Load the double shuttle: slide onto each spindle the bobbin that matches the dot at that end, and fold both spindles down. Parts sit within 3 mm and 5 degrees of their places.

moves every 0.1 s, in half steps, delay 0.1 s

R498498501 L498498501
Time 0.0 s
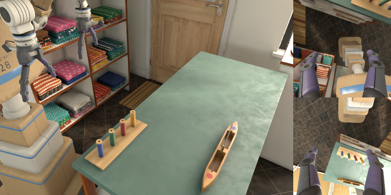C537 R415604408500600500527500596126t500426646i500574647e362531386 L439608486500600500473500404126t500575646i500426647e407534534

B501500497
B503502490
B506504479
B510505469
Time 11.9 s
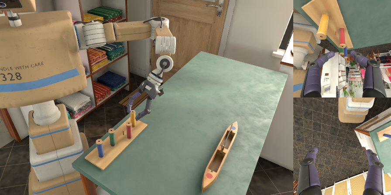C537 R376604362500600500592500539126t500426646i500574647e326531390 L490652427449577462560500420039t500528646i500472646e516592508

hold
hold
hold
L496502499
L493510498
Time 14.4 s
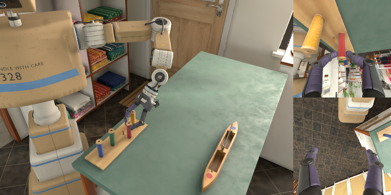C537 R376604362500600500592500539126t500426646i500574647e326531390 L486664423448577462560500420017t500517645i500483646e518592503

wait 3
L497498503
hold
hold
L498496501
hold
hold
L497492503
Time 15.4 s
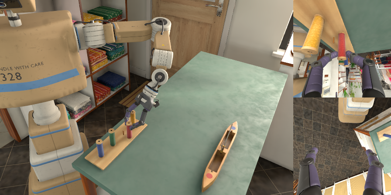C537 R376604362500600500592500539126t500426646i500574647e326531390 L486664423448577462560500420017t500517645i500483646e518592503

L497486503
L497476503
L498466501
L498448501
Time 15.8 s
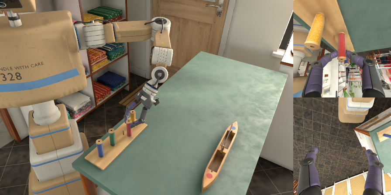C537 R376604362500600500592500539126t500426646i500574647e326531390 L486659423449577461560500420017t500517645i500483646e517591504

L499432498
L508428493501494497500
L519430488503488495500
L535438478503480491500
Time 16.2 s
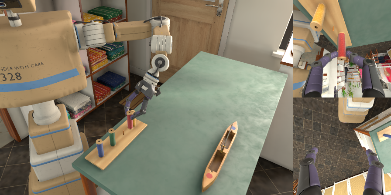C537 R376604362500600500592500539126t500426646i500574647e326531390 L489645422452578459564499423017t500517645i500483646e517590505

L550448467503472489500
L566464458504464486500
L578476449505458484500
L583482446506454481500
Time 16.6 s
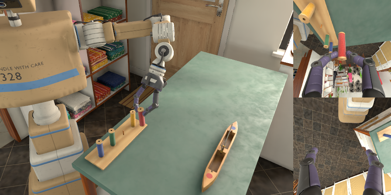C537 R376604362500600500592500539126t500426646i500574647e326531390 L504637412471583452581494441017t500517645i500483646e518585500

L582484448506454479500e503464451
L585482445505452477500
L587482444505452477500
L587484444506450479500
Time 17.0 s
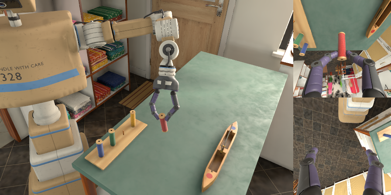C537 R376604362500600500592500539126t500426646i500574647e326531390 L523635401499587451594484471017t500517645i500483646e519578488

L587484444505450477500
L585484445505452477500
L585486445505452477500
L585486445505452477500
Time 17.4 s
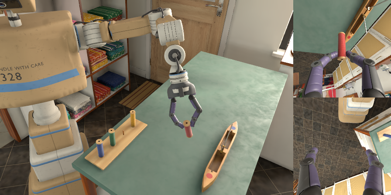C537 R376604362500600500592500539126t500426646i500574647e326531390 L543632389528587460596471504017t500517645i500483646e515571469

L580488449504456480500
L571494458505462482500
L560500470503468484500
L544504481502478487500
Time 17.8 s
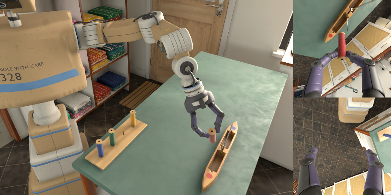C537 R376604362500600500592500539126t500426646i500574647e326531390 L559631379547585474587461529017t500517645i500483646e505571447

L529506491501486489500
L515506499
L506506504
L500502506499498498500
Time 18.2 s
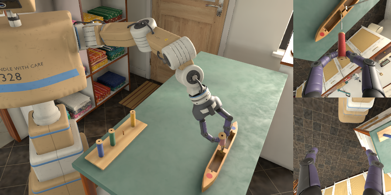C537 R376604362500600500592500539126t500426646i500574647e326531390 L564633378552583477584457534017t500517645i500483646e502573441

hold
hold
hold
hold
L493498504
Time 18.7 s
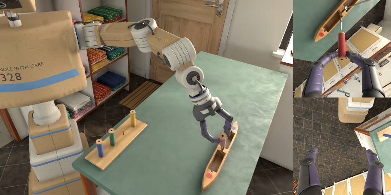C537 R376604362500600500592500539126t500426646i500574647e326531390 L564633378552582478583457535017t500517645i500483646e502573441

hold
hold
L496496506
hold
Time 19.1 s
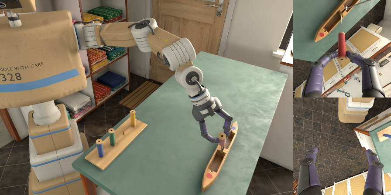C537 R376604362500600500592500539126t500426646i500574647e326531390 L564634378552582478583457535017t500517645i500483646e503573442

hold
L497498505
L497502505
L498506507
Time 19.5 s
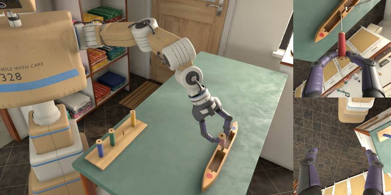C537 R376604362500600500592500539126t500426646i500574647e326531390 L564634379552582478583457535017t500517645i500483646e503573442

L501510508503500501500
L501510510
L501510510
L501510510
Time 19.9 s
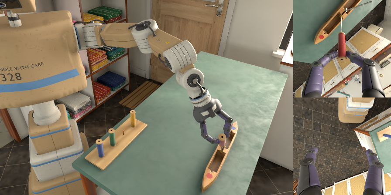C537 R376604362500600500592500539126t500426646i500574647e326531390 L565637380552583479583457534017t500517645i500483646e504575442

L501510508
L499508509
L498506507
hold
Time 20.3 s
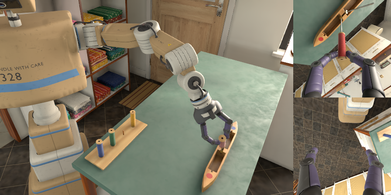C537 R376604362500600500592500539126t500426646i500574647e326531390 L566639381552583479583457535017t500517645i500483646e505576444

L495498504
hold
hold
L497500505
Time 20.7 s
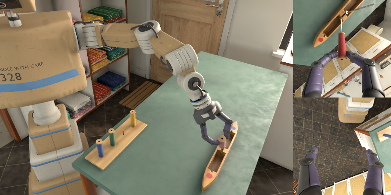C537 R376604362500600500592500539126t500426646i500574647e326531390 L566640381552583479583457535017t500517645i500483646e505576444

L499506509
L502516512
L506526517
L509536520
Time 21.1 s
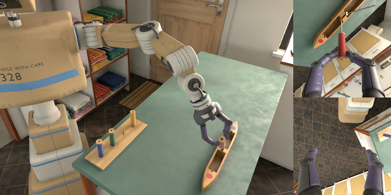C537 R376604362500600500592500539126t500426646i500574647e326531390 L567643383552583479583457535017t500517645i500483646e507578446

L509540522
L510540524
L510538524
L509534522
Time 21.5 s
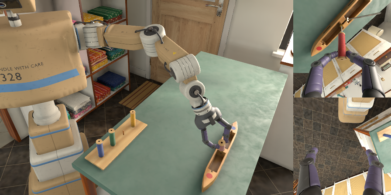C537 R376604362500600500592500539126t500426646i500574647e326531390 L570652387552583479583457535017t500517645i500483646e510583450

L508528518
L504518513
L501510508t500488496i500518493
Lt500496499i500506498
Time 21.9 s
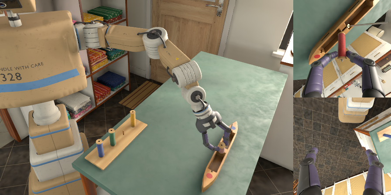C537 R376604362500600500592500539126t500426646i500574647e325531390 L572658390552583479583457535017t500517645i500483646e512586452

Lt500501500i500499500
Lt500503500i500497500
Lt500505500i500496500
Lt500510500i500491500
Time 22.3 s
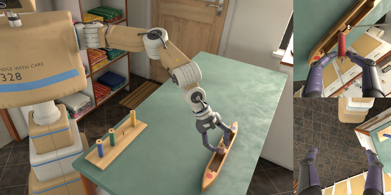C537 R376604362500600500592500539126t500426646i500574647e326531390 L572659390552583479583457535022t500519646i500480646e512586452

Li500492500
Li500495500
hold
hold
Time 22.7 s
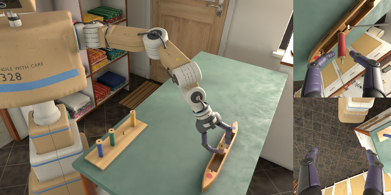C537 R376604362500600500592500539126t500426646i500574647e326531390 L572659390552583479583457535039t500529646i500473646e512586452

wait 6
L496488501e493490492
L492482501e494488496
L485472501
L480464502499502503500
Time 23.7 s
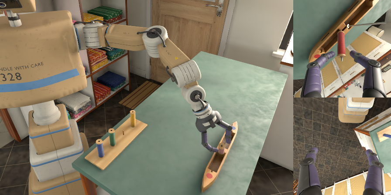C537 R376604362500600500592500539126t500426646i500574647e326532390 L571656390552583479583457535039t500529646i500473646e512583453

L465460503499508504500
L449462506499514504500
L434468509497522509500
L418476514496530514500
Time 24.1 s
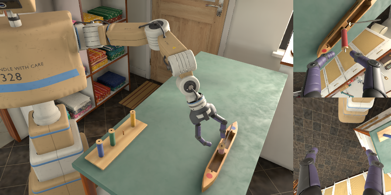C537 R376604362500600500592500539126t500426646i500574647e326531390 L561648391546584472588461527039t500529646i500473646e514578461

L404484516497536516500
L394488517495540516500
L390490517495542518500
L392492516495542518500e507502548
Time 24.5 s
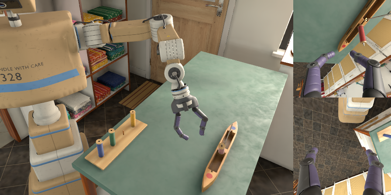C537 R376604362500600500592500539126t500426646i500574647e326532390 L539646394527587459596471502039t500529646i500473646e518579476

L394494516495542518500
L390494517495544518500
L392492516495542518500
L391492514496542520500
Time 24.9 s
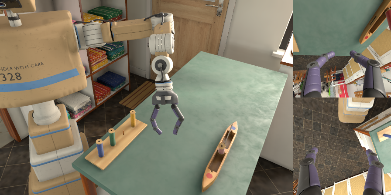C537 R376604362500600500592500539126t500426646i500574647e326531390 L516645397503587451595482473039t500529646i500473646e519580484

L391494514496544520500
L391494514495544518500
L392492516495542518500
L393492514495542518500e501500497
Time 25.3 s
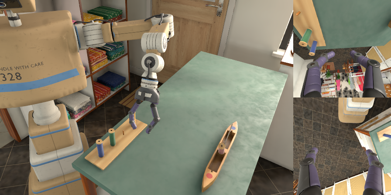C537 R376604362500600500592500539126t500426646i500574647e326531390 L493644400477584451584492446039t500529646i500473646e519582487

L395496513495542518500e501500489
L399502512495540518500e500504481
L412512507497532516500e500504475
L428520504495526512500e500508475
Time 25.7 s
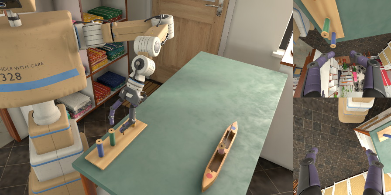C537 R376604362500600500592500539126t500426646i500574647e326531390 L472645402455579458567498425039t500529646i500473646e519582484

L448526500496518508500
L466528498497510505500
L480522498
L489514499501502502500
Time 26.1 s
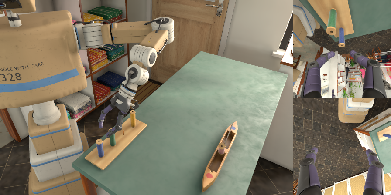C537 R376604362500600500592500539126t500426646i500574647e326532390 L464650401449577461560499420039t500529646i500473646e519584480

L494506500
L497500499
L498498501
hold
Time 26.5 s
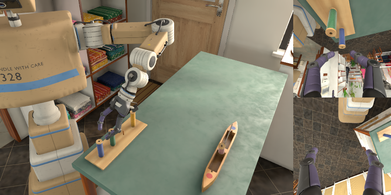C537 R376604362500600500592500539126t500426646i500574647e326532390 L464652401448577462559500419039t500529646i500473646e519585479

hold
L494504500
L491514497
L487524494
L484532490497498499500
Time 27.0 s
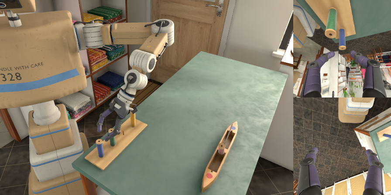C537 R376604362500600500592500539126t500426646i500574647e326532390 L462655400448577462559500419039t500529646i500473646e519586477

L484534490
L484532490
L487524494500500500500
L491514497
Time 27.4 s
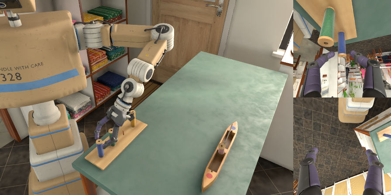C537 R376604362500600500592500539126t500426646i500574647e326532390 L460662398448576461560500420039t500529646i500473646e519589472

hold
hold
hold
Lt500489500i500511500
hold
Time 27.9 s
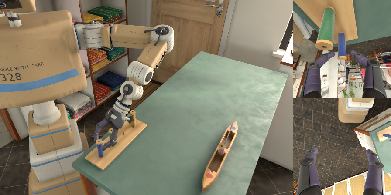C537 R376604362500600500592500539126t500426646i500574647e326531390 L459663398448576461560500420039t500528646i500473646e519590472

Lt500489500i500511500
L496498501t500498499i500503499
Lt500493497i500512496
Lt500487494i500521491
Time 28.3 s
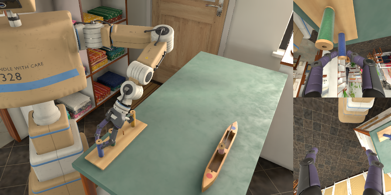C537 R376604362500600500592500539126t500426646i500574647e326532390 L459663398448576461560500420021t500519646i500481646e519590472

Lt500484493i500524489
Lt500483494
Li500523490
L498496501t500484494
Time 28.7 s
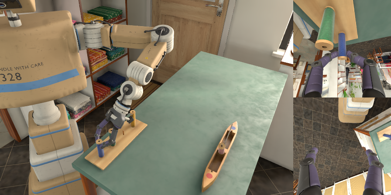C537 R376604362500600500592500539126t500426646i500574647e326532390 L459663398448576461560500420018t500518645i500483646e519590472

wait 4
L498498501
hold
hold
L498492501
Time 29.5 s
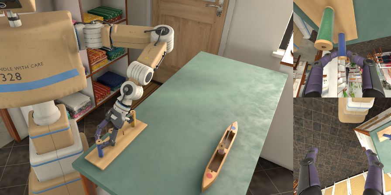C537 R376604362500600500592500539126t500426646i500574647e326532390 L459663398448576461560500420018t500518645i500483646e519590472

L498486501
L498476501
L498464501
L499446503
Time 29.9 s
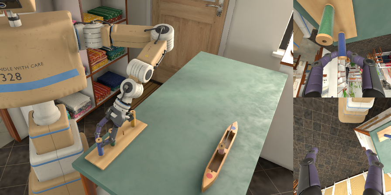C537 R376604362500600500592500539126t500426646i500574647e326532390 L460659398448576461560500420018t500518645i500483646e519588473

L501432502500498500500
L512430505501494502500
L526430508501488504500
L546440512500480506500
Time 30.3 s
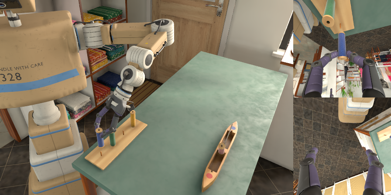C537 R376604362500600500592500539126t500426646i500574647e326532390 L463645398449576458564500423018t500518645i500483646e519583479

L562456516501472508500
L580470520502464512500
L594482524502458514500
L598488525500456513500
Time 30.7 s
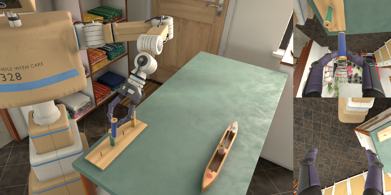C537 R376604362500600500592500539126t500426646i500574647e326532390 L481638402455572447581507442018t500518645i500483646e519586495

L598490525500456513500
L600490524501454515500
L600490524502454514500
L600490524502454512500
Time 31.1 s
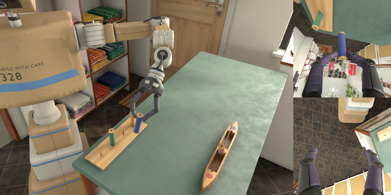C537 R376604362500600500592500539126t500426646i500574647e326532390 L503636407468568434595517472018t500517645i500483646e516591508

L600490524502454512500
L602490524502454512500
L600488522500454513500
L600488524500452513500e498508507
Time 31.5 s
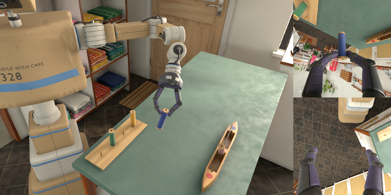C537 R376604362500600500592500539126t500426646i500574647e326532390 L526635412485566426596527505018t500517645i500483646e514592514

L600490524502452512500e500508500
L602488524502454514500
L600490522501454515500
L602488522500452513500
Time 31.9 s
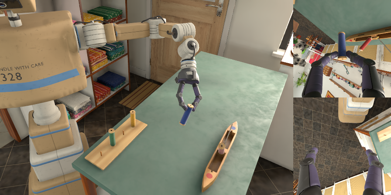C537 R376604362500600500592500539126t500426646i500574647e326532390 L549633417503566425585538537018t500517645i500483646e514593513

L602486522502452512500
L600486522502454512500
L602488522502454512500
L599488520502454512500
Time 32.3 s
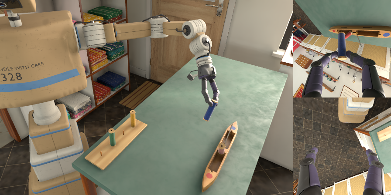C537 R376604362500600500592500539126t500426646i500574647e326532390 L572632422521568430563545563018t500517645i500483646e517590507

L593490516501454510500
L578494513503460510500
L561500507502468508500e508478441
L543504503501476504500e505484456
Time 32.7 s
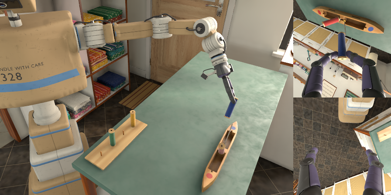C537 R376604362500600500592500539126t500426646i500574647e325531390 L590632425533571438539549578018t500517645i500483646e519585495

L525506498501486502500
L510506497500492500500
L499504496
hold
